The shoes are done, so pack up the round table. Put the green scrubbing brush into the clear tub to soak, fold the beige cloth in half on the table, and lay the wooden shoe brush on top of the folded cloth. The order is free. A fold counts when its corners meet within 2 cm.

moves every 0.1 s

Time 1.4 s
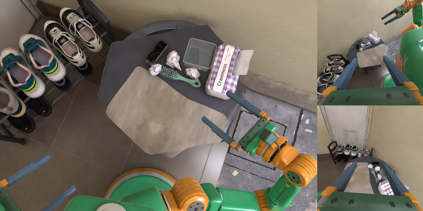C577 R536668290436539566569492572080e570689226 L446660249561553558567504426080e382670203

hold
R500502499 L500502499
R500508499e500508500 L500508499e500508500
R500516500e500516501 L499516500e500517500
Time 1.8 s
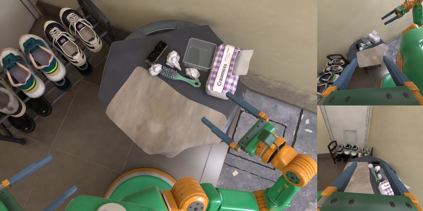C577 R536671290436539566569492572080e570691225 L446662249561553559567505426080e382671203

R499522500e499522499 L499523500e500522498
R499524500e498523497 L500525500e500524497
R500522499e499521498 L500522499e500521498
R500519499e501519500 L499519499e500519500
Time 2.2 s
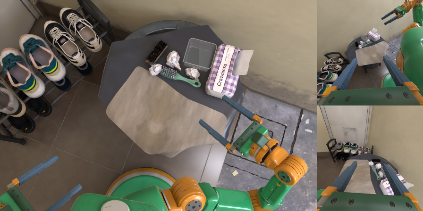C577 R536681290436539566569492571080e570701225 L446672249561553559567504426080e382681202

R500519499e501519501 L499519499e500520501
R500520500e500520501 L500520500e500520501
R500519500e500519500 L500519500e500519500
R499518500e500518500 L500519499e500519500
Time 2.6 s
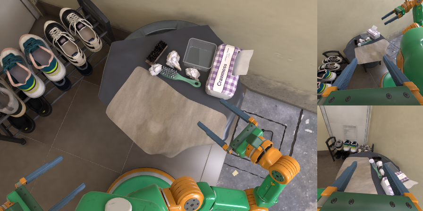C577 R536689290436539566569492572080e570709225 L446681249561553559567504426080e382690202

R499516499e501517501 L500517499e500517501
R500511499e502513503 L500511500e501512504
hold
hold
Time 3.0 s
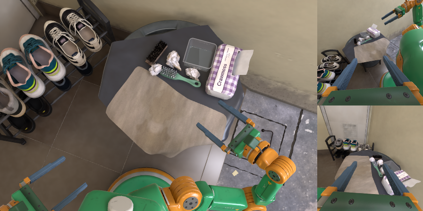C577 R536693290436540566569492572080e570714226 L446684249561553558567504426080e382695203

hold
L499501499
hold
R498506505498499498494
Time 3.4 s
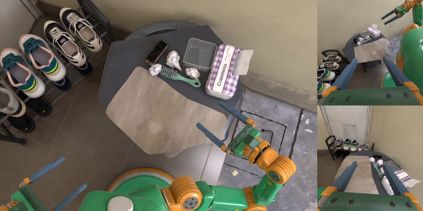C577 R536693290436540566569492572080e570714226 L446685249561553559567505426080e382695203

R494519518494496493500
R491530529491493488493
R491535533490493486500
R491535533490493486494
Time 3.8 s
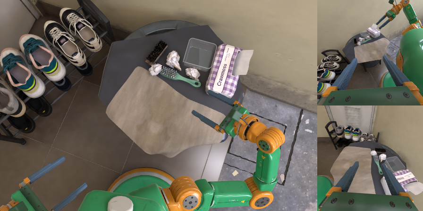C577 R532707303438559552560492580063e573708233 L446685249561553559567505426080e382695203

R492534533490493486500
R492534532490494486494
R492534532490494486500
R492533533490493486495
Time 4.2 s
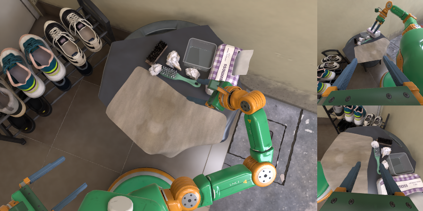C577 R528722317447578534548495587052e572698249 L446685249561553559567505426080e382695203

R492532533491493486500
R493532532491494486494
R493531531491494486500
R494525526493495488500
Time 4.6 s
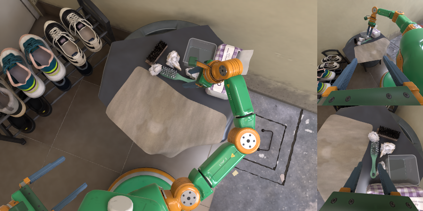C577 R525736331461591515538500593046e560691270 L446685249561553559567505426080e382695203

R496514515497498493500 L500500499
R499505506
R500501502501500499500
hold
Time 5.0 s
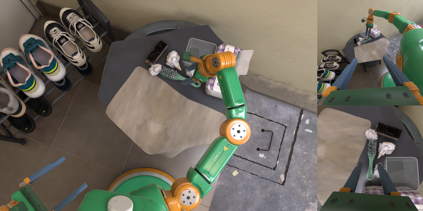C577 R524739334465593513536500593046e554690275 L446685249561553559567505426080e382695203

R500499500
hold
R498501499500500498490
R493507500498500493500
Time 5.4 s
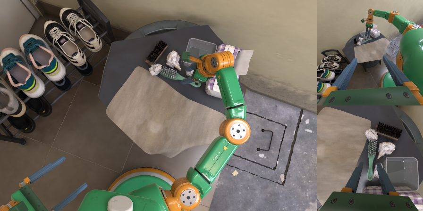C577 R524739334467594513536500593036e554690276 L446685249561553558567504426080e382695203

R490512501496500490489
R491514501496500491500
R494515501498500494500
R498516501
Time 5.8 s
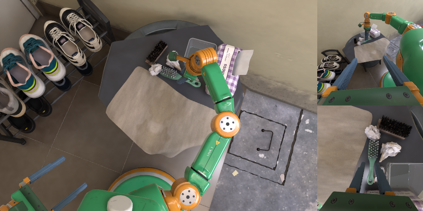C577 R521746334479597508536500593031e548690280 L446685249561553558567504426080e382695203

R500514501500500499500
R501511503
R501509504
R501508502
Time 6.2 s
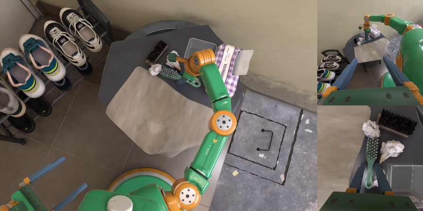C577 R521751336479597508536500593031e546692281 L446685249561553559567504426080e382695203

R501506500
hold
hold
hold
R500500500500500500469
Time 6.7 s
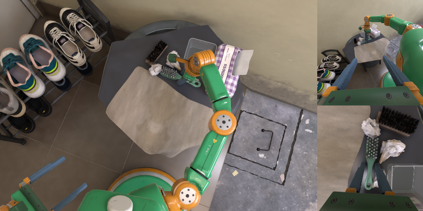C577 R521752336479597508536500593031e546693281 L446685249561553558567504426080e382695203

hold
R499499499
hold
hold
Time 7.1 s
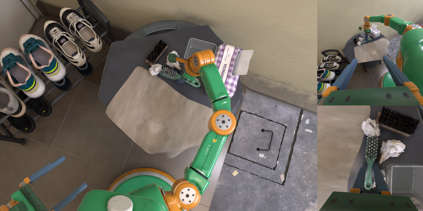C577 R521752336479597508536500593021e546693281 L446685249561553558567504426080e382695203

hold
hold
hold
hold
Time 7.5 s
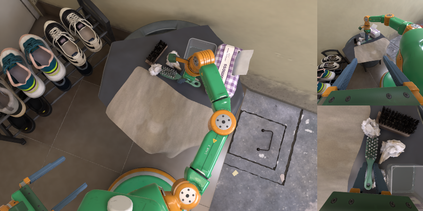C577 R521752336479597508536500593021e546693281 L446685249561553558567504426080e382695203

R500499499
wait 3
L501500499500501500500
L506502500500504499500
L513504502500508499500e500502505
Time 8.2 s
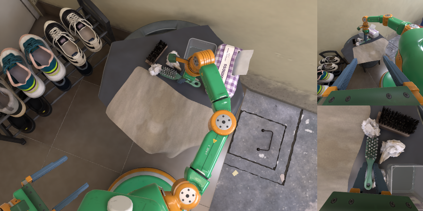C577 R521752336479597508536500593021e546693281 L448685249564553556564504423080e383695204

L520506502500512498500e500502505
L527507502501515496500e501504507
L532508502501518493500e502506509
L536509502502520491500e503507511
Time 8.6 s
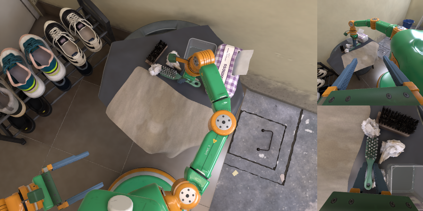C577 R521752336479597508536500593021e546693281 L460689251579548538543501410080e383696207

L539510502502520488500e503508511
L540512502502518486500e503510511
L538513503503515484500e505510512
L536515505503511483500e505513512
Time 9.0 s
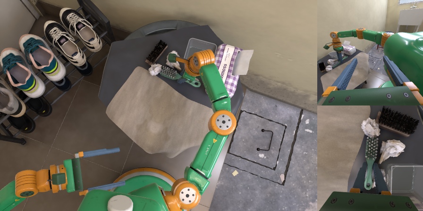C577 R521752336479597508536500593021e546693281 L478695252595528516517497401080e385700213

L533520506502505483500e507514511
L529526508502500485500e506513509
L525531508501496489500e506512509
L520537507500493493500e506511508
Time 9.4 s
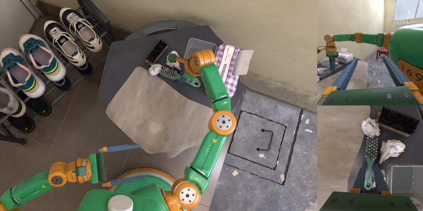C577 R521752336479597508536500593021e546693281 L491706255599507515515496401080e388707219

L516543505500491497500e506509507
L511547502500490502500
L507548499500491506500
L503545496500492508500
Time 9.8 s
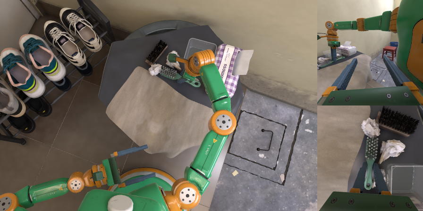C577 R521752336479597508536500593021e546693281 L496726255596508528528496404080e391712221

L500541494500493509500e503501505
L498534493499495509500e503502503
L498526493499497507500e501500503
L499516495500498505500e502499504
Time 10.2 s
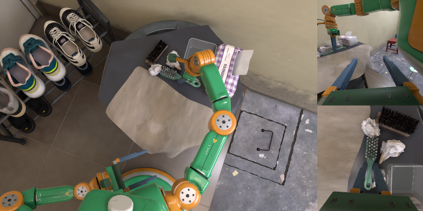C577 R521752336479597508536500593021e546693281 L496738253592517535535500406080e392714222

L499507497
hold
hold
R501493497 L506519497500499500492
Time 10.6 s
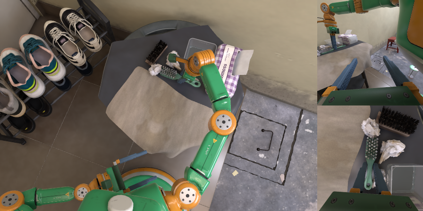C577 R521752336479597508536500593021e546693281 L496740252592519535536500407080e392714222

R503484495 L511539494500498499484
R503473495 L512546493500497499500
R502463496500499500500 L513546494500495500496
R504460500502496498500 L514545500499492502500
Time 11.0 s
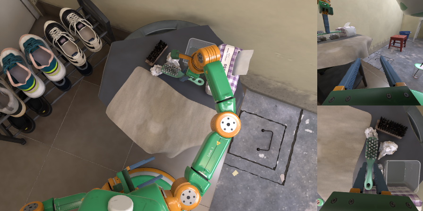C577 R523739335479597509535499594021e548689280 L503759250589517541542500409060e400733212

R507462504504492495500 L516542508498489503500
R513473511508487491500 L516537515497486505500
R519486517511482488500 L514529518497485506500
R522492521513479487500 L508519513498490505500
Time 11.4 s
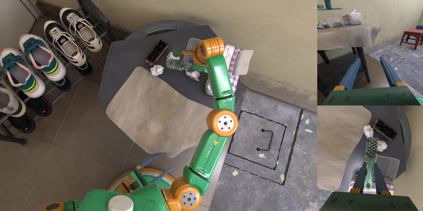C577 R529729341490598518512483598021e544684281 L510773257579523557559500419060e414743211

R521494522513478486500 L503509505498495503500
R521494522514478486500 L500503501499498501500
R521494522514479486500
R521494522514479486500e508499495
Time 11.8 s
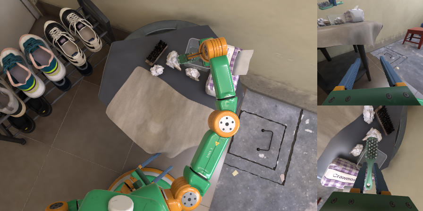C577 R538727350500594535476466591021e545684280 L510774258577525559561500421060e416744211

R521493522514478486500
R520493521513479487500
R518494519512482488500
R511496512508488492500
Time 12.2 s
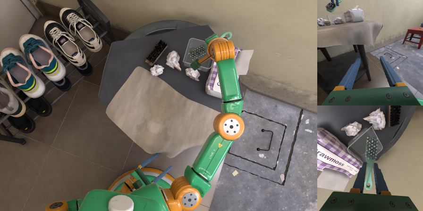C577 R546724359504586551445459573021e548684278 L510774258577525559561500421060e416744212

R505497505504494496500
R501498501502498498500
hold
R500500499
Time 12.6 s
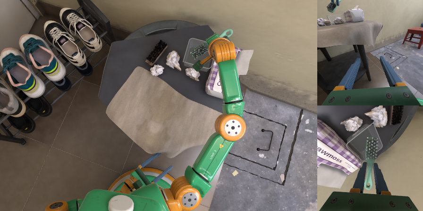C577 R547724360504584553442459570021e549685278 L510774258577525559561500421060e416744212

hold
hold
hold
R499512500499498501500 L506500502500501501496
R498524500498496502500 L512500505499502501493
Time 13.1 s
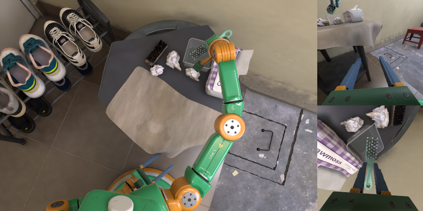C577 R547728360502585552441459569021e549685278 L512774259577526558560500420053e417744213

R498528500498496502500 L513501507499502501500
R498525500499496502500 L513500506499502502496
R498519499499497501500 L513499506
R498512498499498501510 L513500506499502502497
